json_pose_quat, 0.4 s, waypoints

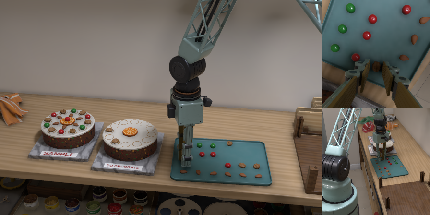R 420 588 29, 0 0 -100, -94 -33 0, 32. Camera -780 504 883, 87 12 -48, 13 -99 0
{"arm": {"position": [0.420, 0.588, 0.029], "rotation": [0.000, -0.815, 0.579, 0.000], "gripper": 0.032}}

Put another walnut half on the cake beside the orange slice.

{"arm": {"gripper": 0.016}}
